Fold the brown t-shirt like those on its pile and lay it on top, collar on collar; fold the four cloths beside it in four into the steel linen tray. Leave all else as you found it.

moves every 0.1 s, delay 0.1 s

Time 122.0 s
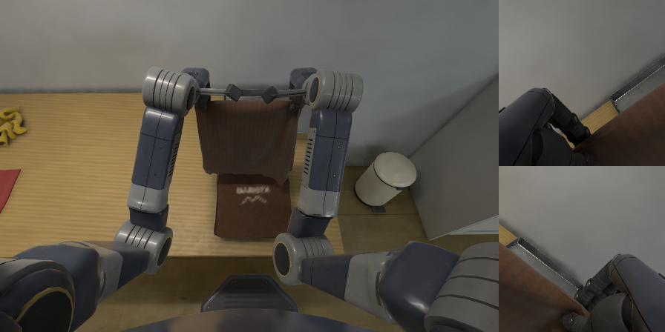C560 R524616363500598521494479598003t522530624i521550626m504546625r487547622l473549610e519621269 L467616364500598520498520402003t511470624i521453625m505451626r487451623l472451609e442624275 E500560

hold
hold
hold
hold
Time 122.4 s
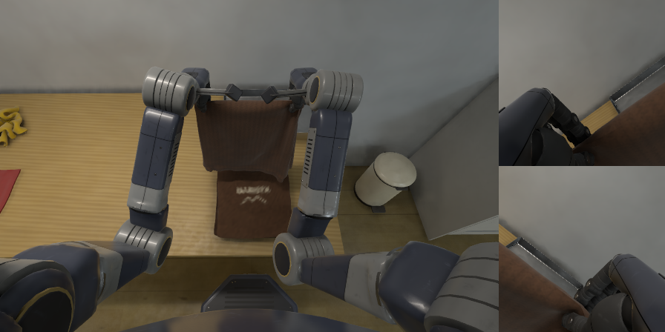C560 R524616363500598521494479598003t522530624i521550626m504546625r487547622l473549610e520621269 L467616364500598520498520402003t511470624i521453625m505451626r487451623l472451609e442624275 E500560

hold
hold
hold
hold
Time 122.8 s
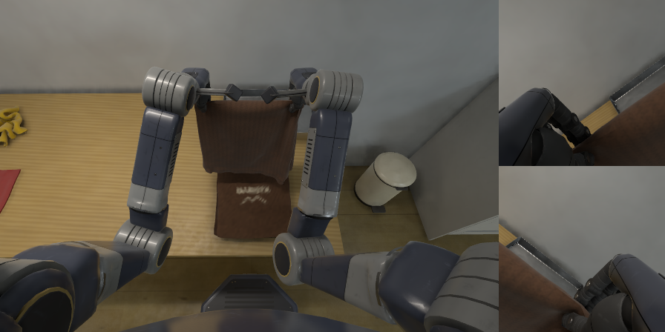C560 R524616363500598521494479598003t522530624i521550626m504546625r487547622l473549610e520621269 L467616364500598520498520402003t511470624i521453625m505451626r487451623l472451609e442624275 E500560

hold
hold
hold
hold
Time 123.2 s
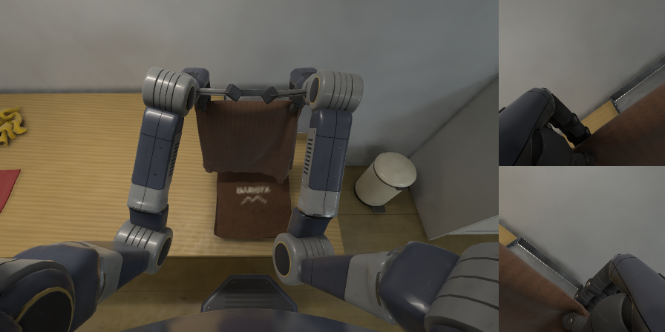C560 R524616363500598521494479598003t522530624i521550626m504546625r487547622l473549610e520621269 L467616364500598520498520402003t511470624i521453625m505451626r487451623l472451609e442624275 E500560

hold
hold
R500499504 L500499503
R500499510501499500500 L500499508501499500500
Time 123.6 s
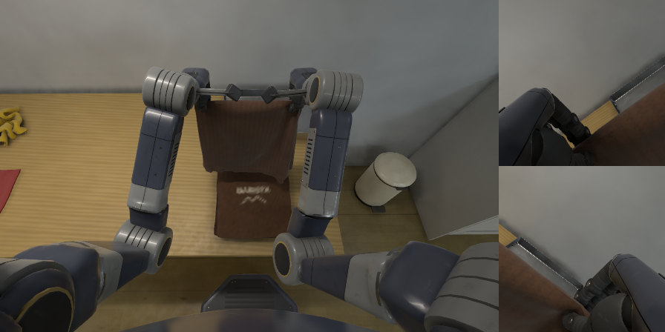C560 R524616364500598521494479598003t522530624i521550626m504546625r487547622l473549610e519620270 L467616364500598520498520402003t511470624i521453625m505451626r487451623l472451609e442624276 E500560

R500500517 L500500515
R500501522502499500500 L500501519502499500500
R501501526503499500500 L500501522502498500500
R501501528503499500500 L500501524503498500500
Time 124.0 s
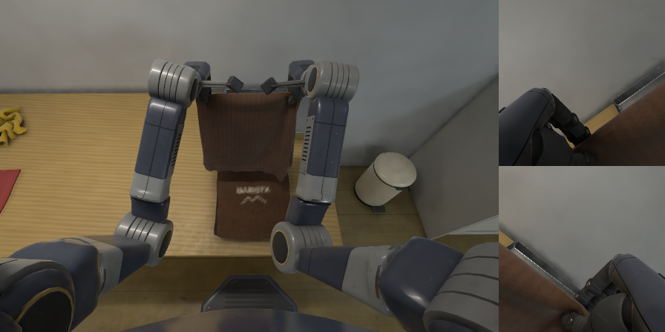C560 R524616374500597523492477597003t522531624i521551626m504546625r487547622l473549610e519618275 L467616373499597522500522403003t511470624i521453625m505451626r487451623l472451609e443622280 E500560

R500501528502498500500 L500501525503498500500
R500501527502498500500 L500502525503498500500
R500502527503499500500 L500502525
R500503526504499500500 L500503524503499500500
